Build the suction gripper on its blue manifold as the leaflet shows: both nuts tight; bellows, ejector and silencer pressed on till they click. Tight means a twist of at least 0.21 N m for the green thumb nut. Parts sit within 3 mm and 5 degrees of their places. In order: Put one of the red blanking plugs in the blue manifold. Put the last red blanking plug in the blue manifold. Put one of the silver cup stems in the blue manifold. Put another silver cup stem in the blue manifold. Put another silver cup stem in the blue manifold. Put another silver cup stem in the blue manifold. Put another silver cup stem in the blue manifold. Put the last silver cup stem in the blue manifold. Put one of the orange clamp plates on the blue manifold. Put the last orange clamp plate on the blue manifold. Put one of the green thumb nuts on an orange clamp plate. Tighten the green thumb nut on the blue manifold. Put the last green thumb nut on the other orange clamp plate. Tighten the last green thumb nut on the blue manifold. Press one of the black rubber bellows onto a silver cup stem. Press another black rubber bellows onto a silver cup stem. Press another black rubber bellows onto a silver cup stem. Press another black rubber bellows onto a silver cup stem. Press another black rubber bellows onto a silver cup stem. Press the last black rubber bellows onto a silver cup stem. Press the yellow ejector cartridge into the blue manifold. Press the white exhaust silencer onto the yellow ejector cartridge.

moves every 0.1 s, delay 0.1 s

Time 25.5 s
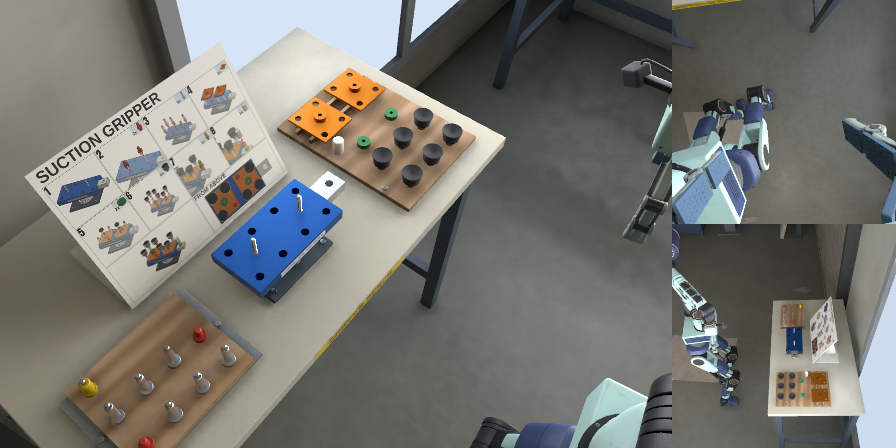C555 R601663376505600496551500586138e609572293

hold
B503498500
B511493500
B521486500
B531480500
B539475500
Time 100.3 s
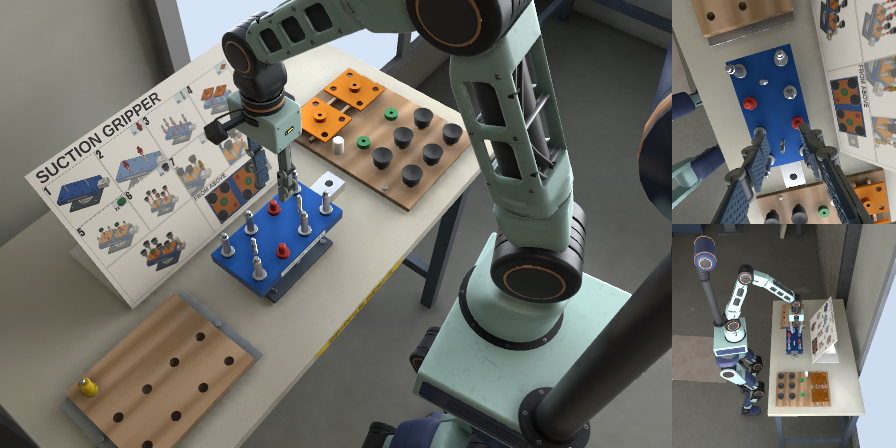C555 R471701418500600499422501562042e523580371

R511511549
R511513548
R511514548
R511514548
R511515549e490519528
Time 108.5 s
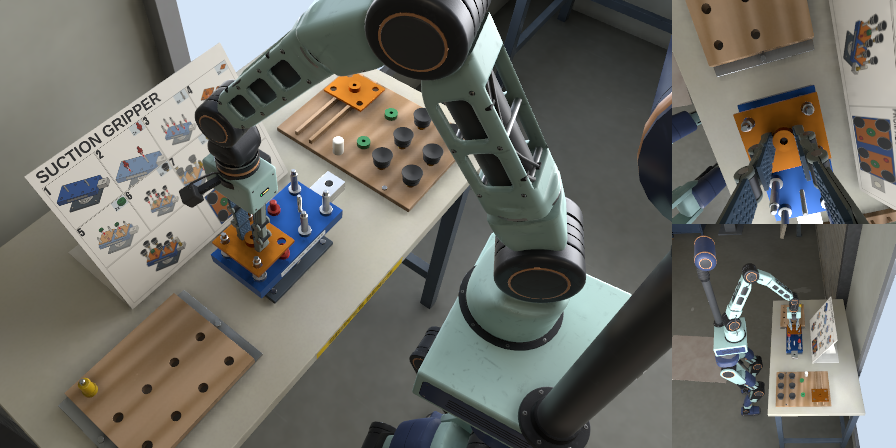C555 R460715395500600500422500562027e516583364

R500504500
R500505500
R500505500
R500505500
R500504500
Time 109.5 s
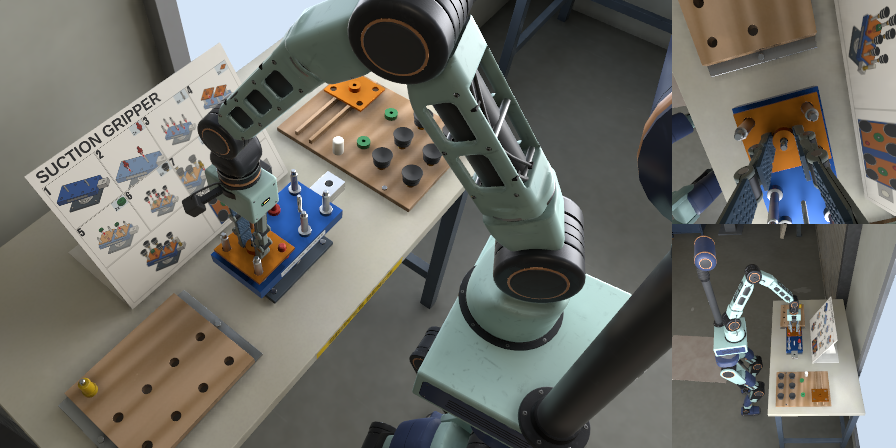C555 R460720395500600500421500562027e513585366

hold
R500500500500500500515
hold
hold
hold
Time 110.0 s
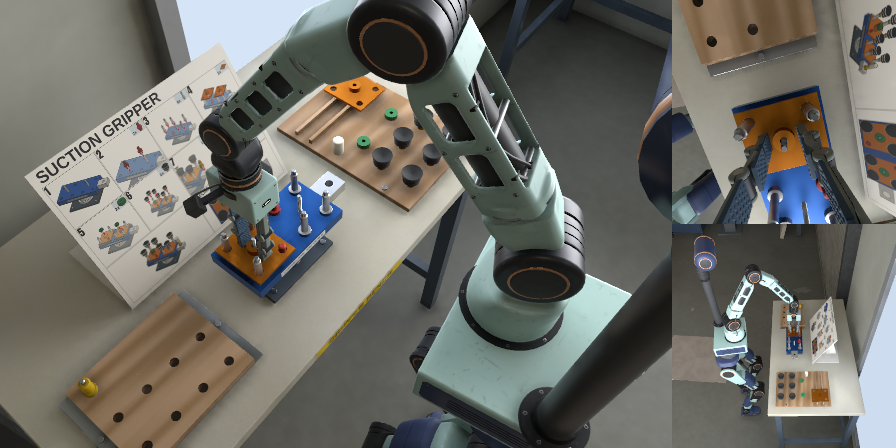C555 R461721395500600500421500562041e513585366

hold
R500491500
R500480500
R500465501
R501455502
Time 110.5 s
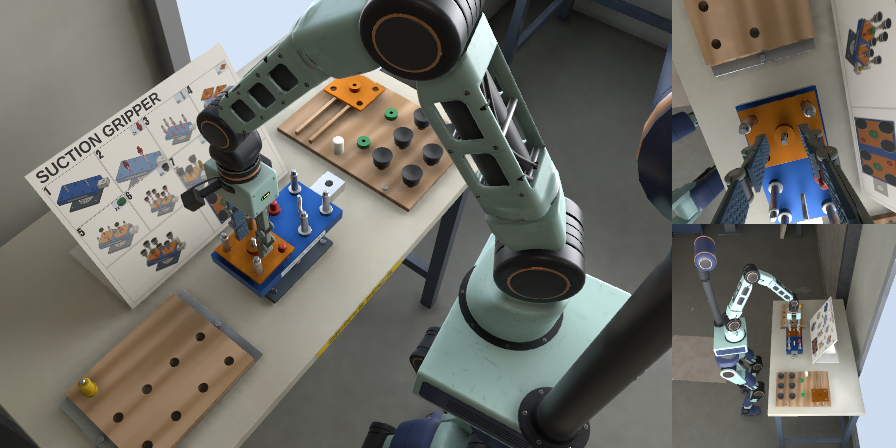C555 R461712395500600500421500562042e518582364

R506462517
R514480536
R518494548
R520501550
R521505550e494506518
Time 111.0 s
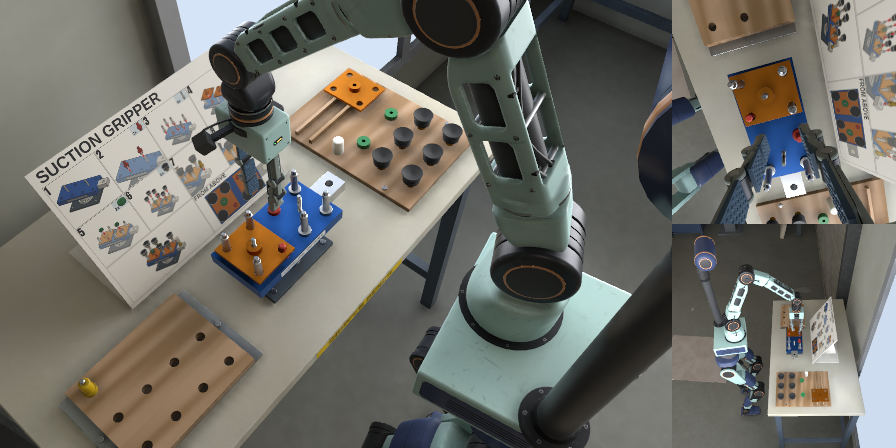C555 R467701411500600500421500562042e524579367

R520507550e492508519
R519508550
R520508551
R520509550
R519510550
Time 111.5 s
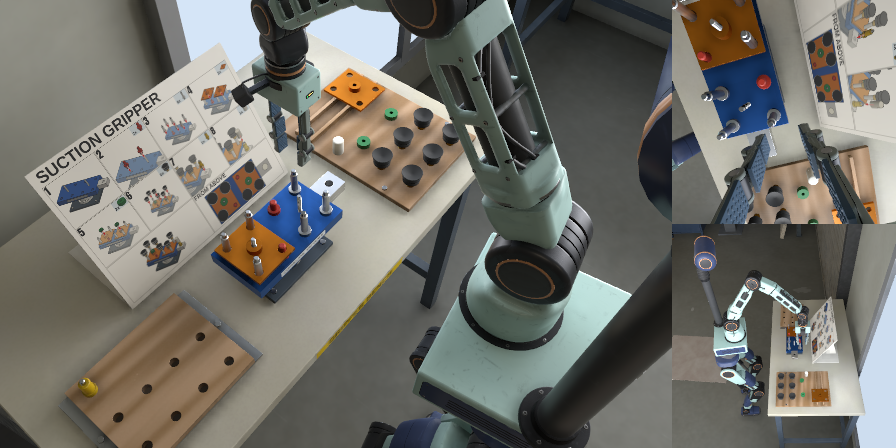C555 R478706441500600499421501562042e520585383

R519510550
R520511550501501500500
R519512550
R519512549e498521530
R519512549e499523530
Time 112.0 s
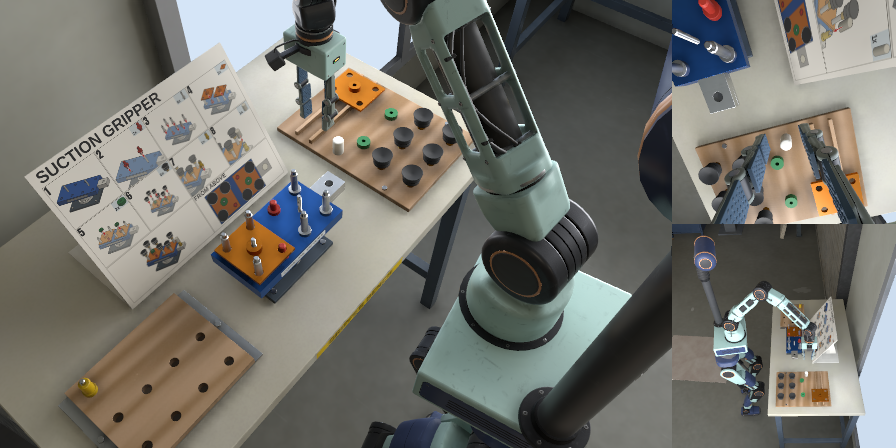C555 R489712469500600499422501562042e518595400

R519513548e502524532
R519514549e504527533
R519515549e506530533
R519517548e508534533
R519518548e509537533
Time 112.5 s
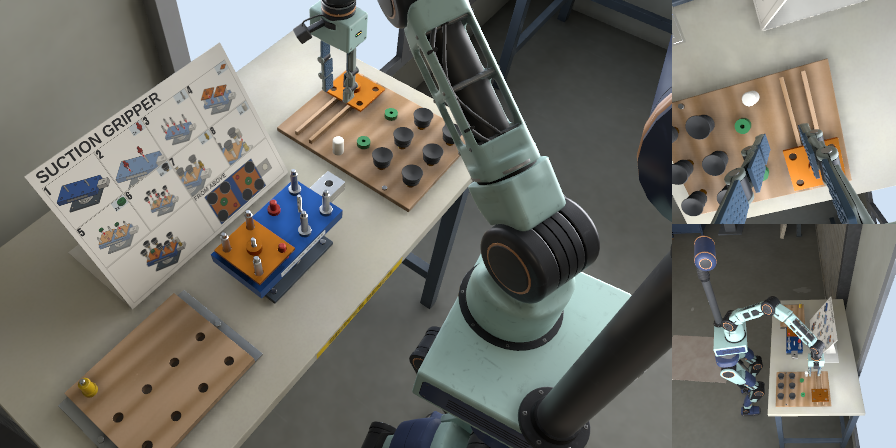C555 R499720495501600499422501562042e521612419

R518520547e511542532
R516521544e512545529
R512521533
R508518521
R503511510
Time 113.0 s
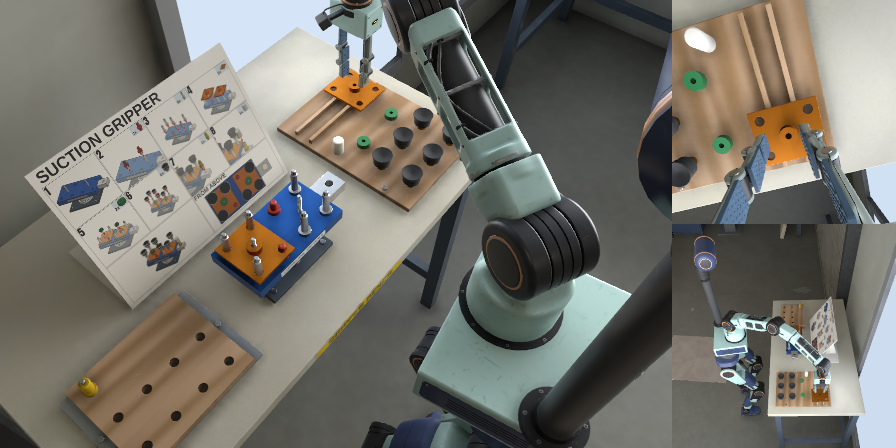C555 R507731515500600499422501562042e526634434

R501504503
hold
hold
R499507500
R499514500
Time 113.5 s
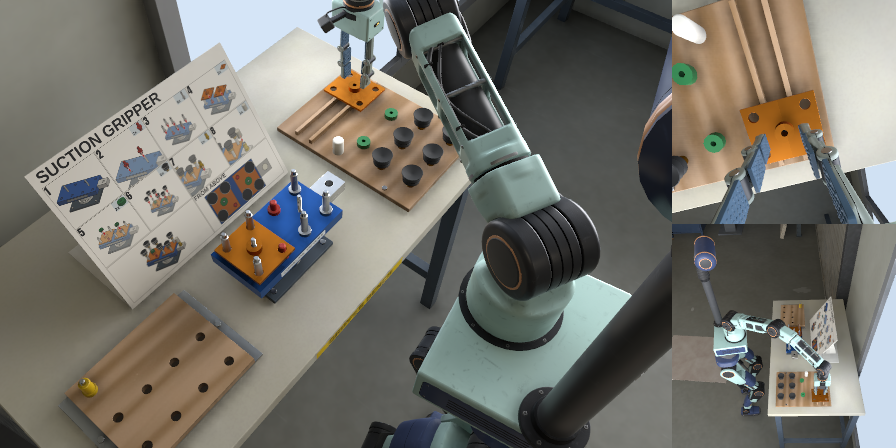C555 R507733515500600500422500562042e526636434

R500515500
R500511500
R500506500
R500502500
hold
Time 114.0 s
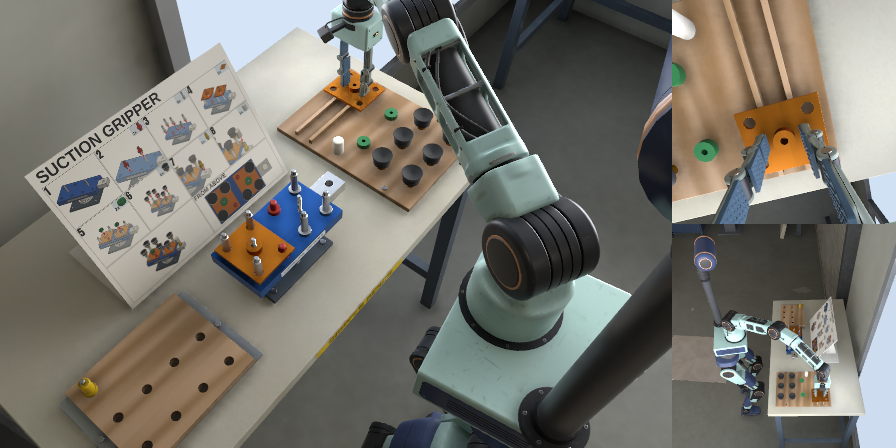C555 R507738515500600500422500562042e526638435

hold
R500500500500500500460
R500500500500500500460
R500500500500500500460
hold
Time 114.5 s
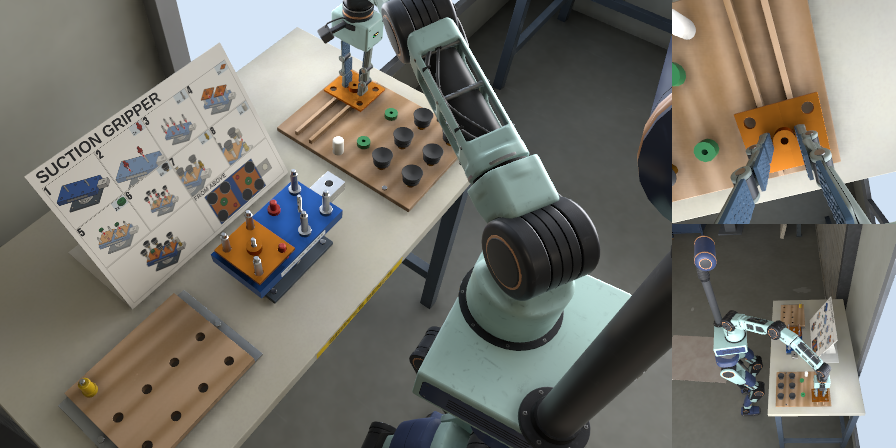C555 R507738515500600500422500562027e526638435

hold
hold
R500499500
R499493498
R498485494
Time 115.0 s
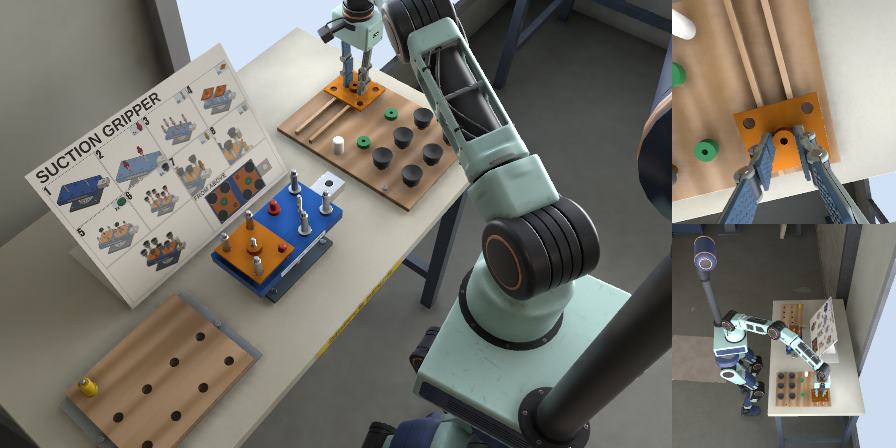C555 R507737515500600500422500562027e526637434

R495476482
R491470469
R487468459
R487470455
R487473453
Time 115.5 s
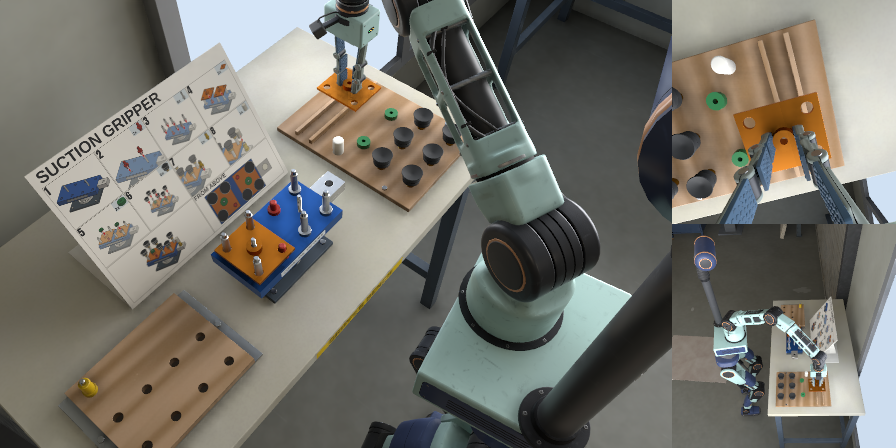C555 R502724501500600501422499562027e523619425

R487474452e493462464
R486475451e494466463
R486477451e498468463
R486479451e501471464
R485479450e504473464
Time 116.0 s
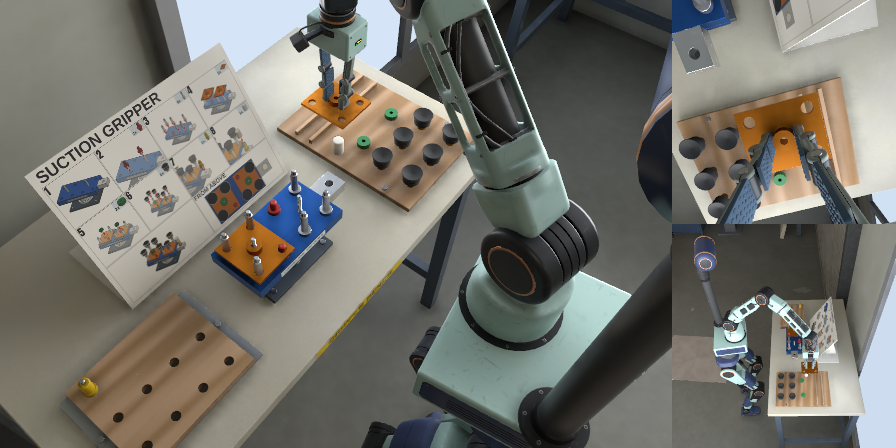C555 R495710472500600501422499562027e521593400

R485480450e505476464
R485482449
R485484449
R485486449
R485489448
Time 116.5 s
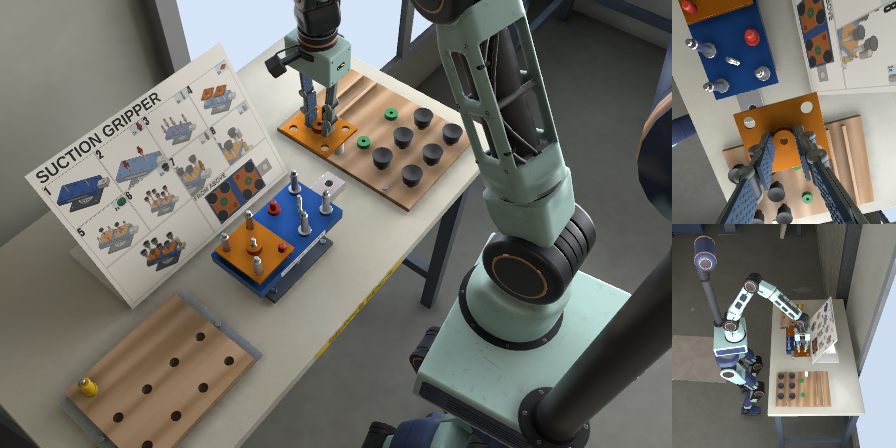C555 R487700444500600501422499563027e526581381

R485493447
R485501449
R487510455
R491516470
R495518485
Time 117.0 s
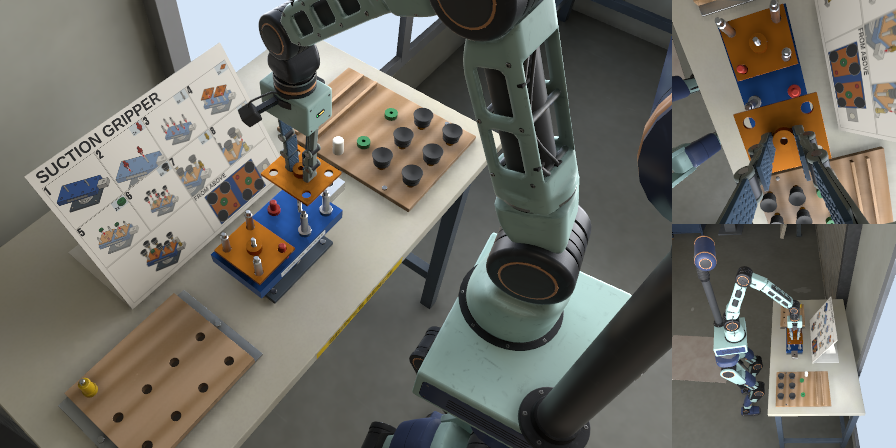C555 R480702420500600501422500563027e530577371

R499512495
hold
hold
hold
R499500501
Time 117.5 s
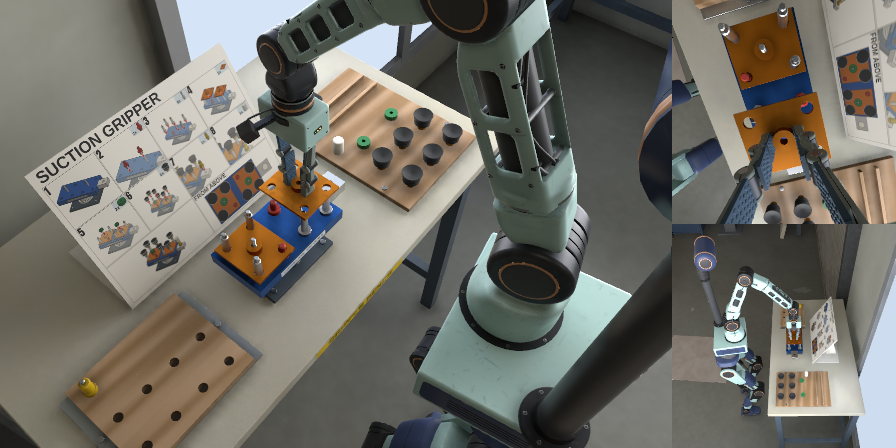C555 R480706418500600500422500563027e528578371

R499502501
R499504500
R500505500
R500505500
R500505500
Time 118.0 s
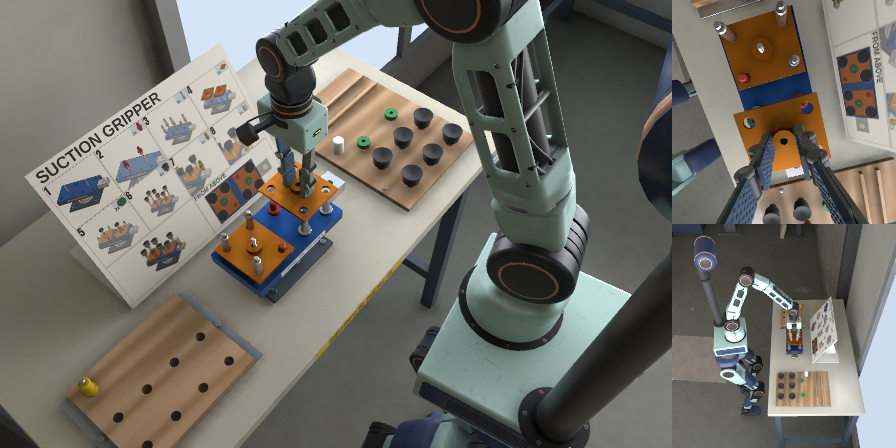C555 R479708418500600500422500563027e527579372

R500505500
R500505500
R500505500
R500506500
R500506499
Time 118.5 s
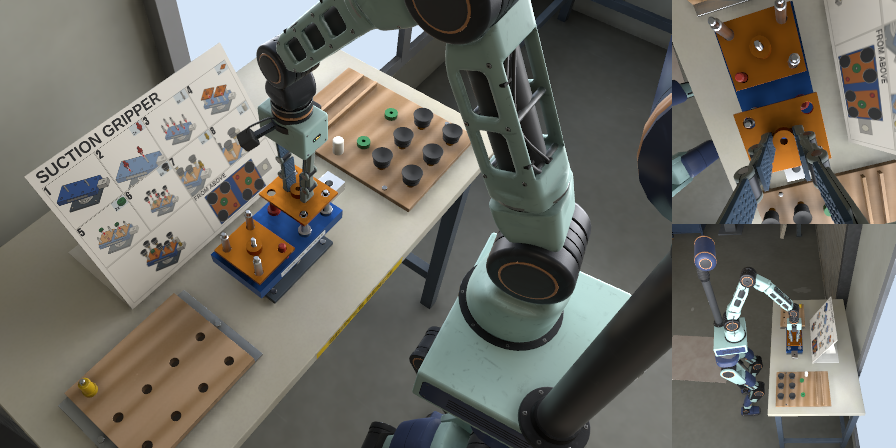C555 R479711418500600500422500563027e525580373

R500505500
R500504500
R500505500
R501505500
R500505500
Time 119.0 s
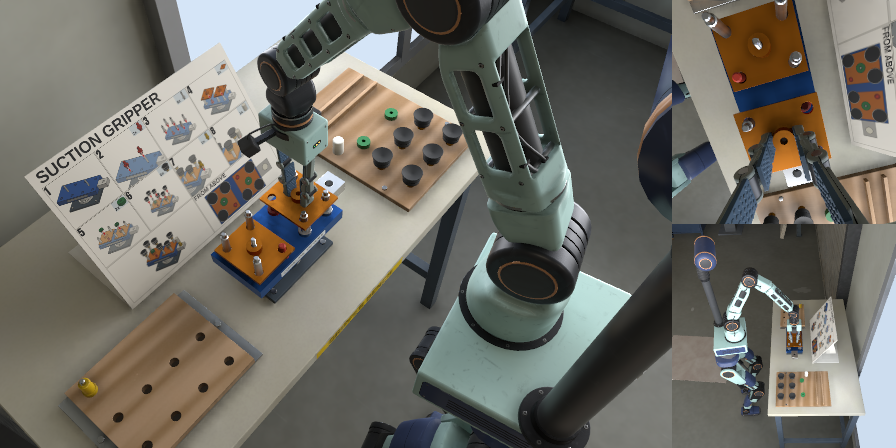C555 R479714418500600500422500562027e523581374

R500505500
R500505500e495502499
R500505500
R500505500
R500505500
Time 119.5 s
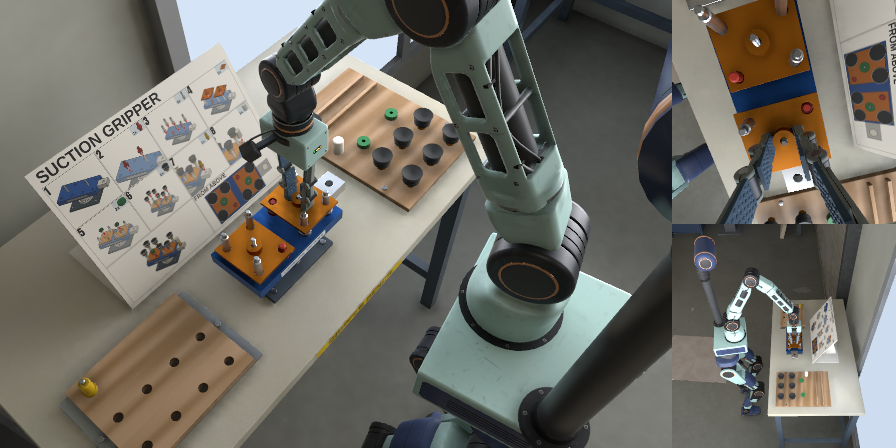C555 R479717418500600500422500563027e521582375

R500505500
R500505500
R500505500
R500505500
hold
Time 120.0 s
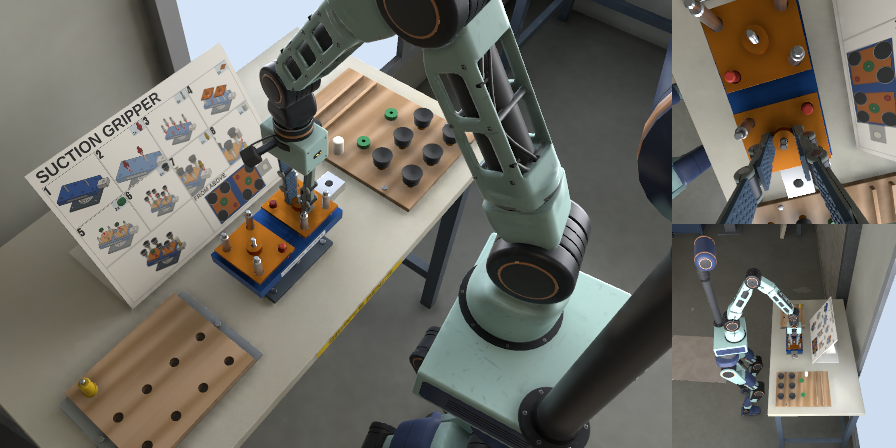C555 R479720418500600500422500563027e519583376

hold
hold
R500500500500500500515
hold
hold
hold
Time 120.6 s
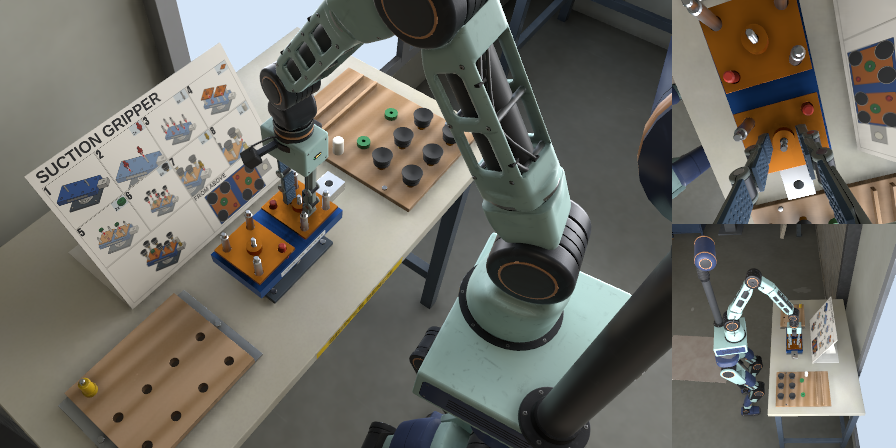C555 R479721418500600500422500563042e519583376

R500495500
R500486500
R500472500
R500460500
R505460508
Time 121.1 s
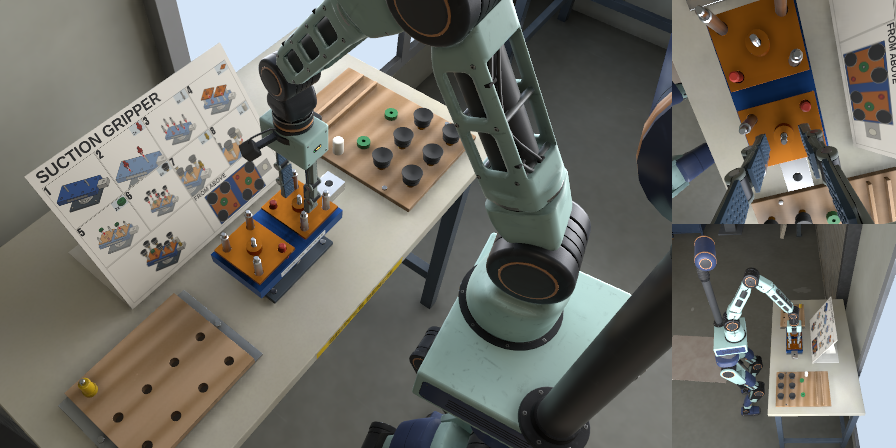C555 R479712418500600500422500563042e526579372

R513470522
R520485535
R523498541
R524507543
R525512544
